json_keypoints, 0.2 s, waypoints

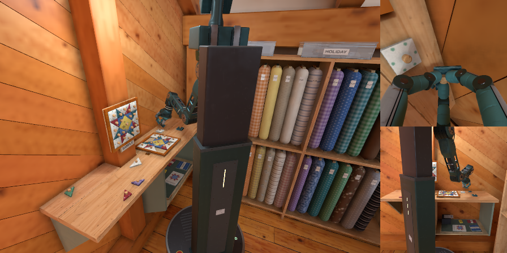R 577 193 73, 59 36 -73, 79 -8 60, 8, tips 0 -12 151, 11 6 151, -11 6 151. Base. Camera -746 324 635, 87 -25 -42, -27 -96 1
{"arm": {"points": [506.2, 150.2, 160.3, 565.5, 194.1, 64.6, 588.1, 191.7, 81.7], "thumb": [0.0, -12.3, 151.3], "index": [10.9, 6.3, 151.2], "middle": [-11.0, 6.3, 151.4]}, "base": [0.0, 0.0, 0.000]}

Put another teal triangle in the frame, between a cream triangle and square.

{"arm": {"points": [504.3, 147.2, 158.0, 566.5, 197.4, 67.9, 581.5, 198.6, 81.1], "thumb": [0.0, -5.1, 147.5], "index": [0.9, 0.3, 145.3], "middle": [0.0, 0.3, 145.4]}}
